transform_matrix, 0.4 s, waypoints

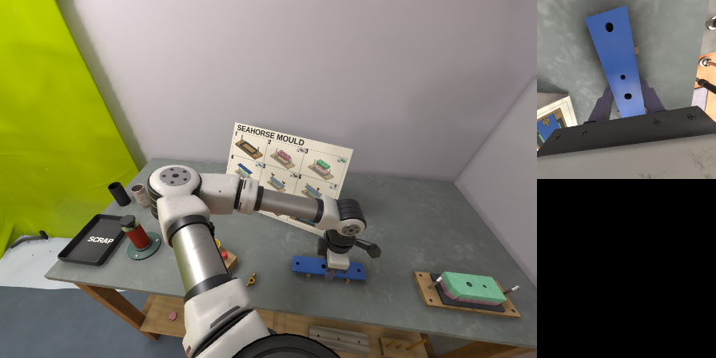R 584 -94 25, 0 1 -100, -100 -7 0, 48. Base. Camera 253 17 622, 74 15 -66, 20 -98 0
matrix: 0.073 -0.997 0.003 0.584 -0.997 -0.073 0.008 -0.094 -0.008 -0.003 -1.000 0.025; gripper: 0.048
base: 0.000 0.000 0.000

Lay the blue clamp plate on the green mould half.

matrix: 0.072 -0.997 0.003 0.584 -0.997 -0.072 0.008 -0.096 -0.008 -0.004 -1.000 0.051; gripper: 0.037
